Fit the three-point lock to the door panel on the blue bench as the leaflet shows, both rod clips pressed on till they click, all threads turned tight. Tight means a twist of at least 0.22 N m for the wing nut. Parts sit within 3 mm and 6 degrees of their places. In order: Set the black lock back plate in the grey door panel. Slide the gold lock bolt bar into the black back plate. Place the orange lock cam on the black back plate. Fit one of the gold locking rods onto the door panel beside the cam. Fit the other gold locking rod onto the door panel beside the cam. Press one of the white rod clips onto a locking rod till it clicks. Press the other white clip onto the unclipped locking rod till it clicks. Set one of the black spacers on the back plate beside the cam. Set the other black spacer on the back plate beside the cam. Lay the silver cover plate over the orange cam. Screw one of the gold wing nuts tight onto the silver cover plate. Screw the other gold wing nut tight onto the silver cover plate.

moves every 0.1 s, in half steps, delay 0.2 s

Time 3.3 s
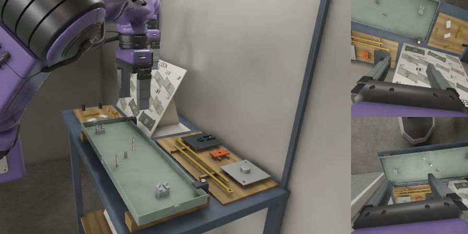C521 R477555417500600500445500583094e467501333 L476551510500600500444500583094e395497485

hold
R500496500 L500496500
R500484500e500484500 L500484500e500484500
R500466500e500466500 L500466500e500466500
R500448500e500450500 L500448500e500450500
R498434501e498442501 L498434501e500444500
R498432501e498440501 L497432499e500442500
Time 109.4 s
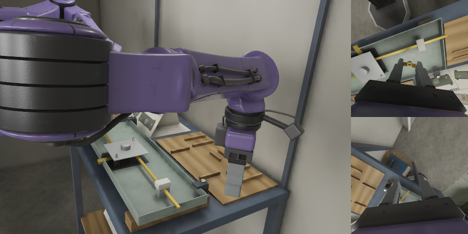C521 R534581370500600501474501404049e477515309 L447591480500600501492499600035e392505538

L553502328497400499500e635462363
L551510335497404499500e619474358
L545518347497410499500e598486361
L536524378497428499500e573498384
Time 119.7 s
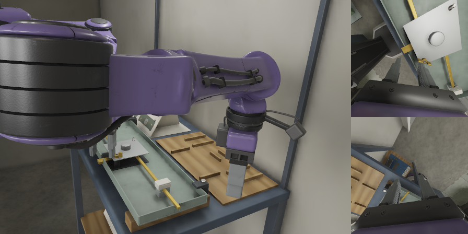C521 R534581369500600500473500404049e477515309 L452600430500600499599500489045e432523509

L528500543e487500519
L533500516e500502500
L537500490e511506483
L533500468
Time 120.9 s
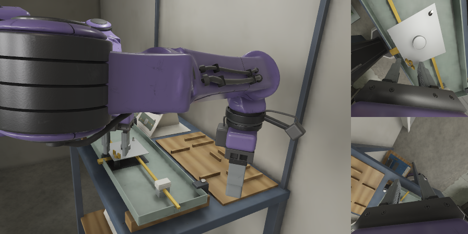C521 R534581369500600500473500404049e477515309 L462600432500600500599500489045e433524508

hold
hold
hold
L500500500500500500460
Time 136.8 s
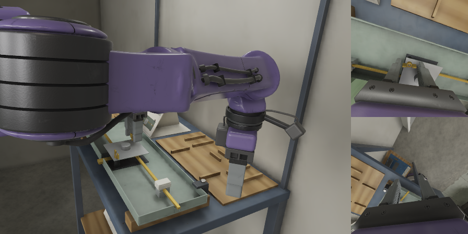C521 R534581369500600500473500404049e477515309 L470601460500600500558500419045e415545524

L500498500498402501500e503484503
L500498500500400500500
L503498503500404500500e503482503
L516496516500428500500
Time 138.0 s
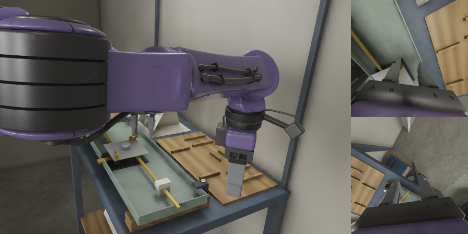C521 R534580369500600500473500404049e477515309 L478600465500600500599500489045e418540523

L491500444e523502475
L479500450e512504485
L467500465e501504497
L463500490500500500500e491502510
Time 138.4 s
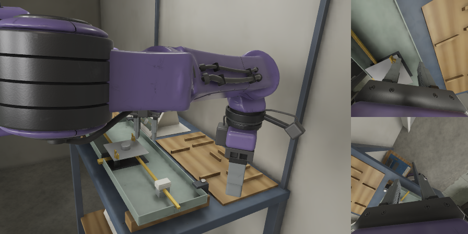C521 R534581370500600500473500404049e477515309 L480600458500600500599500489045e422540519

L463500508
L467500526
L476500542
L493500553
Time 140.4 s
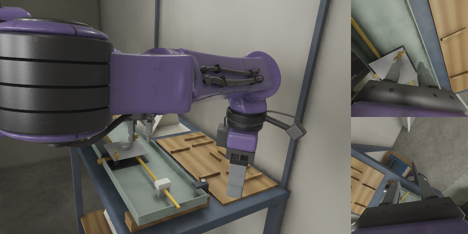C521 R534581369500600500473500404049e477515309 L476600455500600500599500489044e422540519

L507500559
L522502552
L531502536
L535500511
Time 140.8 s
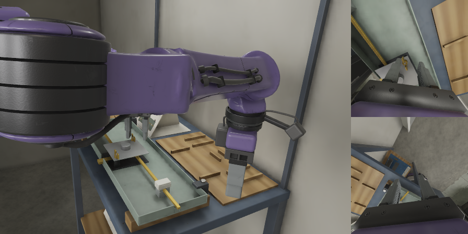C521 R534581369500600501473501404049e477515309 L473600460500600500599500489045e417540524

L535500490e522504478
L530498471e528504471
L521500457e530504469
L507500447e526502472
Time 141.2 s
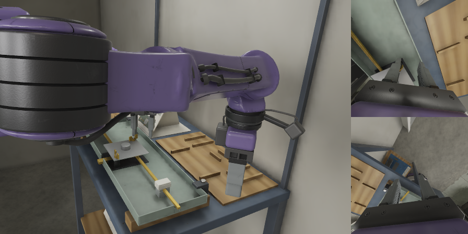C521 R534580369500600500474500404049e477515309 L478600465500600500599500489045e418540523

L493500443e521502476
L479500446e514500485
L470500462e504502494
L464500487
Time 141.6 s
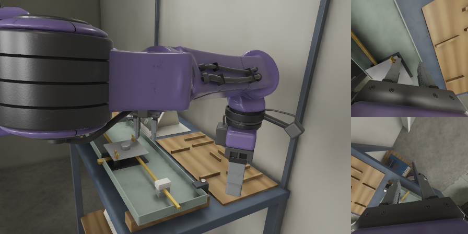C521 R534580370500600500474500404049e477515309 L480601459500600500599500489045e422540519

L463500510
L465500529
L474500541
L475496538
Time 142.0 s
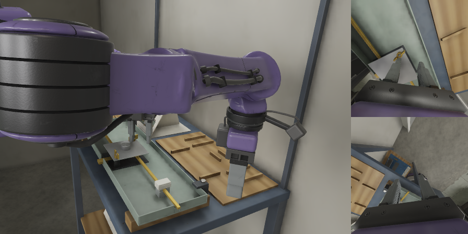C521 R534581369500600500473500404049e477515309 L476601455500600500599500489044e422540519

L474494530
L481494517e484502514
Le492502507
hold
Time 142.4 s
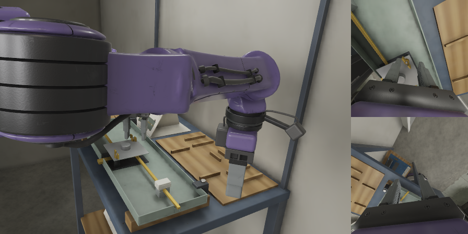C521 R534581369500600500473500404049e477515309 L471600460500600500599500489045e417539524

hold
hold
hold
hold
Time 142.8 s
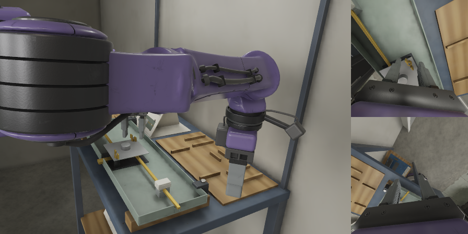C521 R534581369500600500473500404049e477515309 L470600460500600500599500489045e416539525

L499500498
L499500496500500500460
L499500496500500500460
L499500498500500500461
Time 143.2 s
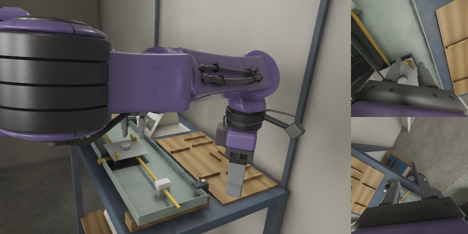C521 R534581369500600500473500404049e477515309 L470600461500600500599500489045e416539525

hold
hold
hold
L500500500500506500500
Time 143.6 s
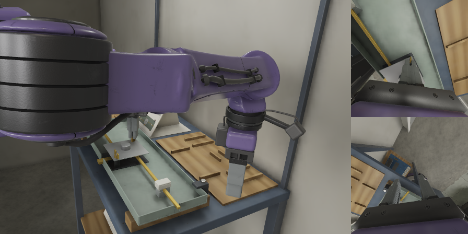C521 R534581369500600500473500404049e477515309 L470600460500600500599500489003e416539525

L500500500500542500500e497510499
L500500500500586500500
L500500500500618500500e494528496
L500498500500634500500
L500498500500640500500e492534494
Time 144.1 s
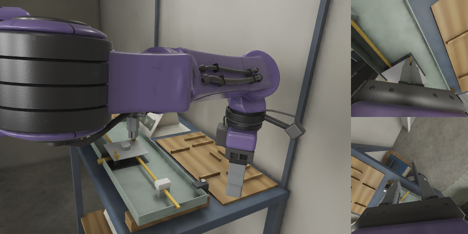C521 R534581369500600500473500404049e477515309 L470600460500600500596500471003e416540525

L500498500500642500500
L500498500500644500500e491534492
L502498499500644500500
L502498499498644501500e491532492
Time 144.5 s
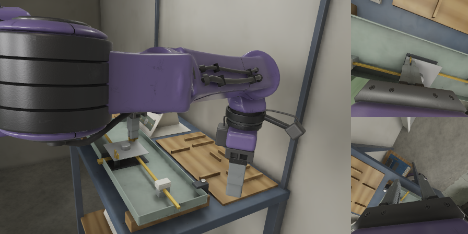C521 R534581369500600500473500404049e477515309 L470600460500600500552500414003e415545524

L502498499498644501500
L502498499498644501500e492532490
L502498499500640500500
L502498499500624500500e494528489
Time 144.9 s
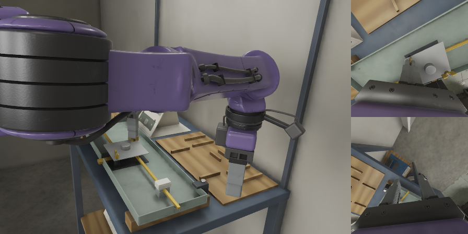C521 R534580369500600500473500404049e477515309 L470600460500600500486500401003e414550523

L501498497500600500500
L501498497500568500500
hold
hold
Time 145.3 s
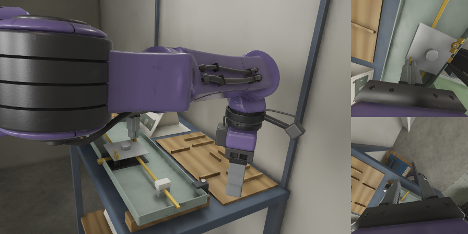C521 R534581369500600500473500404049e477515309 L470600460500600500420500439003e413554521

hold
hold
hold
L500500500500500500500
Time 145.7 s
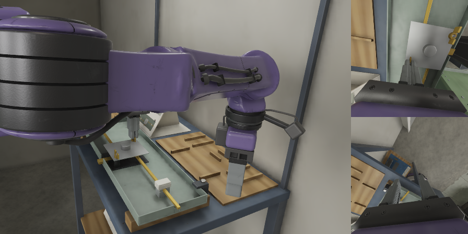C521 R534580370500600500473500404049e477515309 L470600461500600500412500452003e413554521

hold
hold
hold
L500500500500500500517
hold
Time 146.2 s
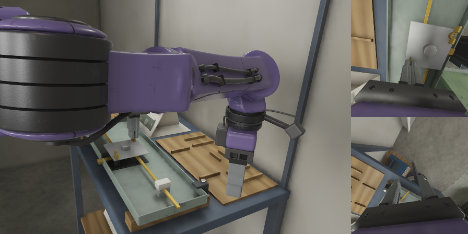C521 R534581369500600500473500404049e477515309 L470600461500600500412500452003e413554521

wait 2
L500498500
L499486498500502500500
L499470498
L497462503
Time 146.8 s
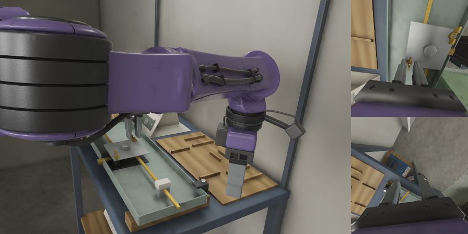C521 R534581369500600500473500404049e477515309 L470600460500600500412500452020e413554521

L491462511
L479470537e474484530
L464478561500500500508e448490545
L448480590e419490561
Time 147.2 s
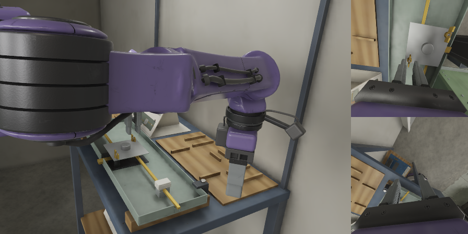C521 R534581369500600500473500404049e477515309 L470595461500600500412500453020e414551522

L436474609500500500512e399484568
L427468622
L425462627500500500510
L424460630e367460556
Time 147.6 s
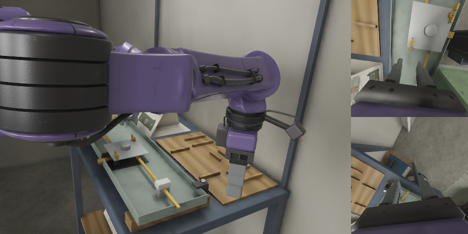C521 R534581369500600500473500404049e477515309 L463591472500600500412500453038e403549530

L423458628e363458545
L424464625e367458531
L429472619e374458520
L443482598e398468510
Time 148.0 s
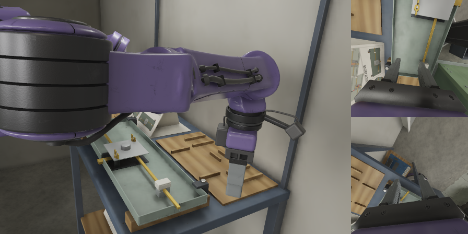C521 R534581369500600500473500404049e477515309 L451585492501600500412501453048e383543540

L457490572501502502503e426494500
L474496543e457504498
L487498523e480510496
hold
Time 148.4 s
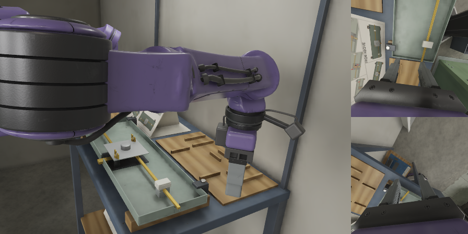C521 R534580369500600500473500404049e477515309 L441582508501600499412500453051e365538542

hold
hold
hold
hold
